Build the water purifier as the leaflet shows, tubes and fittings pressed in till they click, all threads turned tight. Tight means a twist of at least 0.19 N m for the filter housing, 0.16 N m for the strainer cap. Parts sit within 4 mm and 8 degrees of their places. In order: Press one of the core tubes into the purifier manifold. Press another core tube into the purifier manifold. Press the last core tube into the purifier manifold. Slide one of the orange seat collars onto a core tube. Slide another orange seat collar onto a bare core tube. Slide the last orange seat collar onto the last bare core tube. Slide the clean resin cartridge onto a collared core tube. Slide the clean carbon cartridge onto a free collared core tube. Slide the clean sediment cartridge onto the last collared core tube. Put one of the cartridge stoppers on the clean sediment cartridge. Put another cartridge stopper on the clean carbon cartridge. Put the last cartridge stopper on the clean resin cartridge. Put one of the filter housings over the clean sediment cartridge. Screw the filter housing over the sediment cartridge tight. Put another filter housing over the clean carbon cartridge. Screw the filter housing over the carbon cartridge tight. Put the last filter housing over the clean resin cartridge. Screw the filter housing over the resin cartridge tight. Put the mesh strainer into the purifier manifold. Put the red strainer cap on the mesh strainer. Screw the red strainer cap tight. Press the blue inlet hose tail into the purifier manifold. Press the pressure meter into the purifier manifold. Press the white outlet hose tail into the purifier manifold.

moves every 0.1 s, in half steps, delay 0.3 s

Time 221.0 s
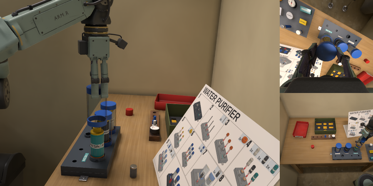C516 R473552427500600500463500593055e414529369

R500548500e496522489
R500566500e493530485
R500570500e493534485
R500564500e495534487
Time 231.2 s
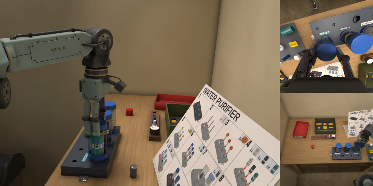C516 R473580427500600500539500592055e406531366

R500500500500620500500e500500500
R500500500500618500500e502504498
R500500500500618500500e502506498
R500500500500616500500e504506499
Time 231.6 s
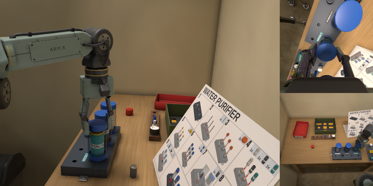C516 R473580427500600500594500533055e406530367

R500500500500618500500e498498500
R500500500500618500500e502502500
R502500500500616500500e498498500
R502500500500616500500e500498500
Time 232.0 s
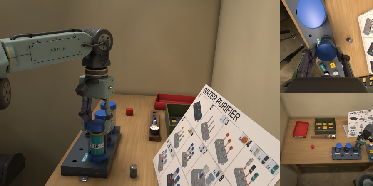C516 R472580427500600500587500451055e406531366

R502500500500618500500e500500500
R502500500500618500500e498496500
R502500500500618500500e500502500
R502500500500616500500e498498500
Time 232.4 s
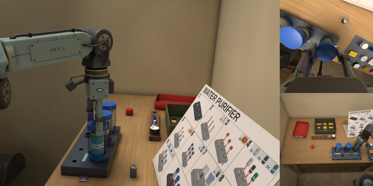C516 R472580427500600500513500401055e406530366

R502500500500618500500e500500500
R502500500500620500500e500498500
R502500500500618500500e502504498
R502500500500616500500e502506498
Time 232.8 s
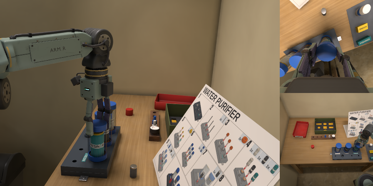C516 R472581427500600500444500417055e406530367

R502500500500614500500
R500500498500598500500e495490503
R500500498500578500500e500502498
R500500498500542500500
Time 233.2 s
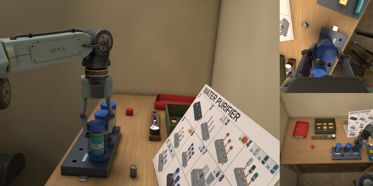C516 R473581427500600500400500495055e406530367

R500500500500518500500
hold
hold
R500500498500500500512
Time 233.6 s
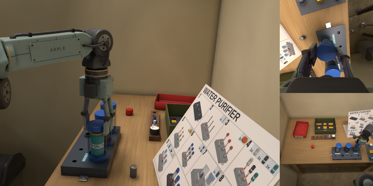C516 R473581427500600500405500532055e406529367

hold
R500500500
hold
R500500502500494500500
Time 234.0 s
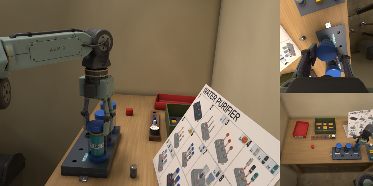C516 R472581427500600500405500532064e405529367

R500500500500472500500
R500500500500444500500
R500500500500416500500
R500500500500396500500e522548489
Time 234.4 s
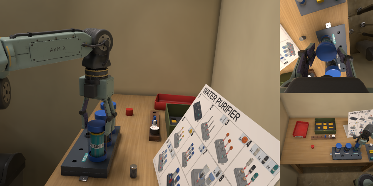C516 R473581427500600500403500524068e406531366

R500502500500386500500e513528495
R500500500500384500500e508514498
R500500500498384500500e500494502
R500500500500382500500e500498500
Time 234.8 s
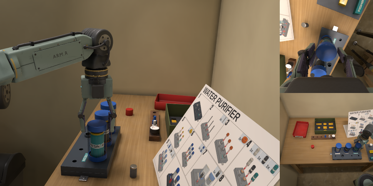C516 R473581427500600500410500457068e410539364

R500500500500382500500e498496500
R500500500500382500500e504508499
R500500500500384500500e500500500
R500500500500382500500e498496500
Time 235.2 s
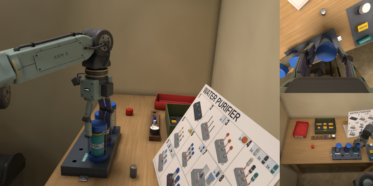C516 R473581427500600500472500404068e410539364

R500500498500384498500e500502500
R500500500500380498500e498498500
R500500500500382500500e500500500
R500500500498382500500e498492502
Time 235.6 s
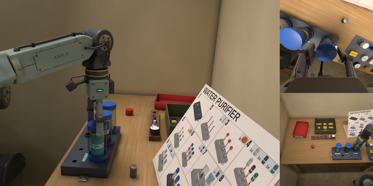C516 R472581427500600500552500414068e410539364

R500500500500384500500e502504500
R500500500500380500500e502502500
R500500500500382500500e500498500
R500500500500382500500e500500500
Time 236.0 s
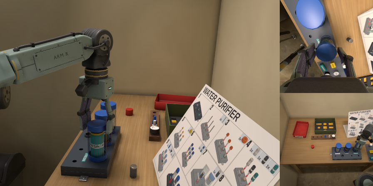C516 R472581427500600500598500480068e410539364

R500500500500384500500e496494501
R500500500500384500500e502508498
R500500500500384500500e500500500
R500500500500382500500e502504500
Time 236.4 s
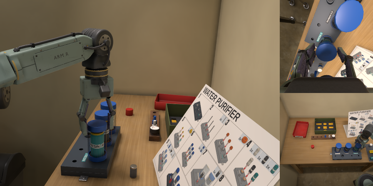C516 R472581427500600500585500552068e410539364

R500500500500382500500e498496500
R500500500500386500500e505514497
R500500500500400500500
R500500500500422500460e516532497
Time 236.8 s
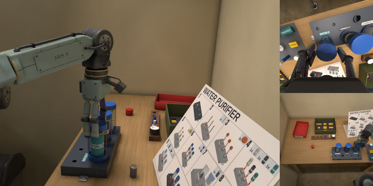C516 R473581427500600500519500598068e410539364

R500502500500458500460
R500500500500484500460
R500500500500498500460
R502500500500500500460
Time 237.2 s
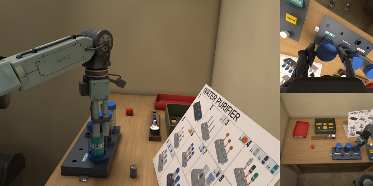C516 R473581427500600500455500589063e413545364

R500500500500500500490
R500500500500500500490
R500500500500502500490
R500500500500506500500
